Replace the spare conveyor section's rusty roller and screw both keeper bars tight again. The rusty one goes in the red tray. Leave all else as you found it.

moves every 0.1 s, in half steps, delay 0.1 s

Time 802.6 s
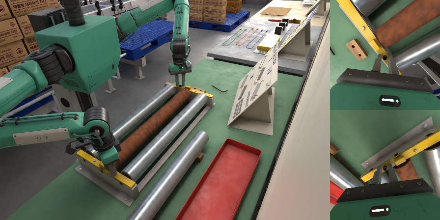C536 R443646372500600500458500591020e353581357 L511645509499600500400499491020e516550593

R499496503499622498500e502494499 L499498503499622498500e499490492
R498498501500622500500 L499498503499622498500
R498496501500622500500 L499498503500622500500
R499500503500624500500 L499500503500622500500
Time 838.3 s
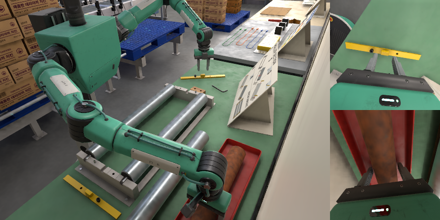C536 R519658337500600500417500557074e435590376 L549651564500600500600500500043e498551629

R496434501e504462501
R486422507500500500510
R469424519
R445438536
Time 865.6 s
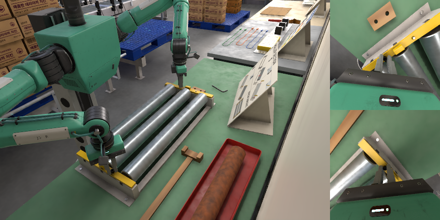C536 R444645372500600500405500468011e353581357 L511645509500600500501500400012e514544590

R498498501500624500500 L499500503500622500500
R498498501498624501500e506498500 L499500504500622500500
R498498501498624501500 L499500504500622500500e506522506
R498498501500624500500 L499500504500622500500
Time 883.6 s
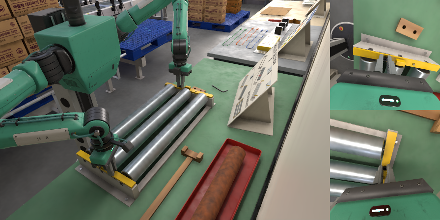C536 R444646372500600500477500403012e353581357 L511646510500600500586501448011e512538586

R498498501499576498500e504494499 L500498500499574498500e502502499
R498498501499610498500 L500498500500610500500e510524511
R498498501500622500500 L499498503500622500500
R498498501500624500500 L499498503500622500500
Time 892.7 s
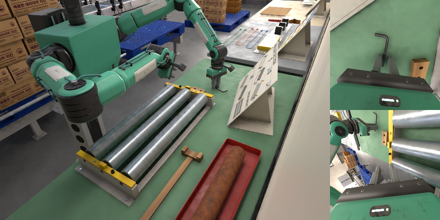C536 R503616489530571564471571435025e436574377 L562664529500600500414500449009e518553589

L503504503
L503502503
L501490502
L499474503
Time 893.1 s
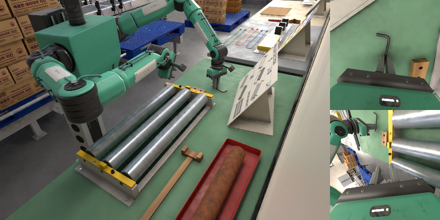C536 R503616489530571564471571435025e436574377 L563664530500600500414500449005e518553589

R498498501 L490446497498498501500
L478424491495494504500
L448422480489488510500
L419434467483484517500
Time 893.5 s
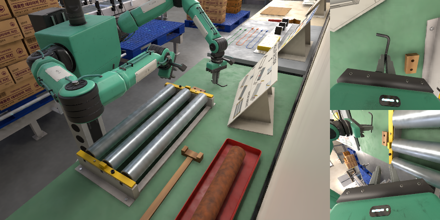C536 R504616489530571564471571435025e436574377 L560653528498600497416497446005e515548593

L400444456478480521500
L390448452474476524500
L387452448473474526500
L385450449471474527500
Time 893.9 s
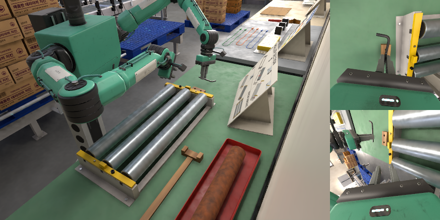C536 R504616489530571564471571435025e436574377 L540641519486597480427476436005e510543602

L385450449471474527500
L387450448473474526500
L387450448472476524500
L389450448472476524500
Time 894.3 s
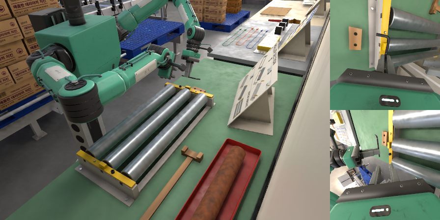C536 R504616489530571564471571435025e436574377 L517631509475587458446452431005e506543611

L397452453474476524500
L409456458478478521500
L432468469483484517500
L455480480489490510500
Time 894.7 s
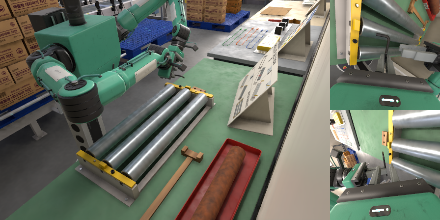C536 R504616489530571564471571435025e436574377 L497622499471574440466433434005e503543616

L478490491494496506500
hold
L497498499
hold
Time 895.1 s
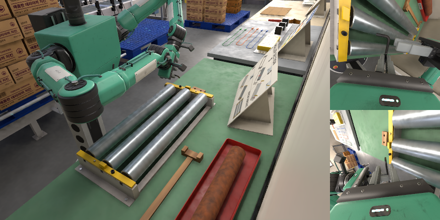C536 R504616489530571564471571435025e436574377 L493620497470571436470429436005e503543617

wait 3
L497498499
hold
hold
R499506503
R503514508501502502500
R506522513
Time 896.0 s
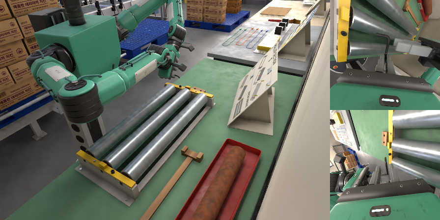C536 R504616489530571564471571435025e436574377 L493620497470571436470429436005e503543617

R510524516501502502500
R508522516
R505514513
R500506506 L496498499
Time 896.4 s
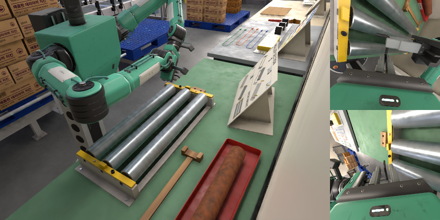C536 R506621492530571564469570436025e439577380 L493620497470571436470429436005e503543617

hold
hold
R496500499502500499475
hold
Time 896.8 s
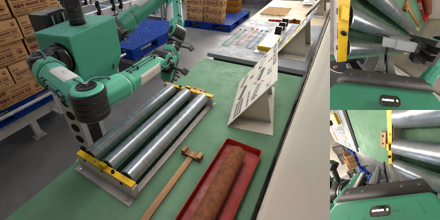C536 R506622493530571564469570436025e440577380 L493620497470571436470429436005e503543617

R498498501
hold
hold
hold
hold
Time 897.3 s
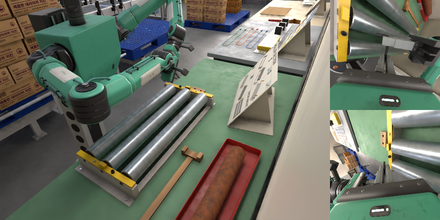C536 R506623493530571564469571437005e440578380 L493620497470571436470429436005e503543617

hold
hold
hold
L497500499500500500518
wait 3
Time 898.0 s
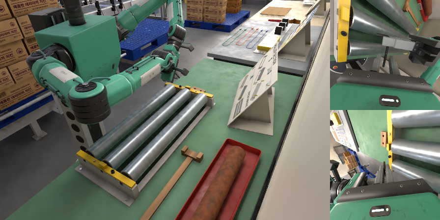C536 R506623493530571564469571437005e440578380 L493621497470571436470429436023e503543617

R493498492e494494496 L499492504
R486500479 L503482514
R475502454496504501500 L510470528
R459504425494510506500 L518458545
R449502401491518512500e419486444 L526460563
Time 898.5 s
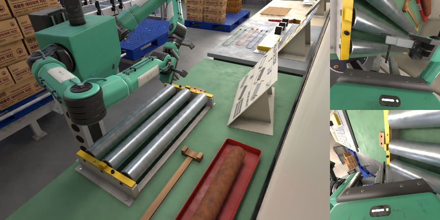C536 R504623488530571563468570436005e436577377 L494617500470571436470429436023e501544621

R440502389489524517500e411476446 L535472581e452540580
R439502386486528520500e407472452 L542488596
R438502384484530522500e404478455 L547498604
R438502384484530522500e405480463 L547504604
